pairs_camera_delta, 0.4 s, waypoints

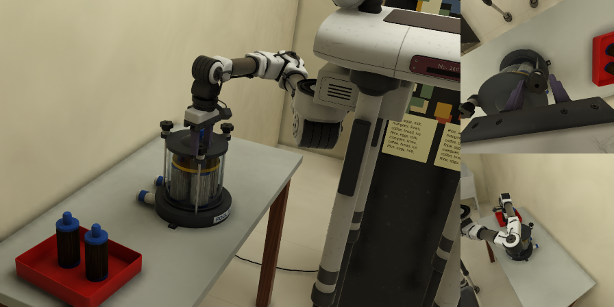R -82 -16 1449, -10 89 44, -55 32 -77, 47. Base. Camera 880, 9 -90 -43

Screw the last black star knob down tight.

position x=+0 y=+0 z=+0 rotation rx=+5.7 ry=-48.6 rz=-24.3 grip=+1
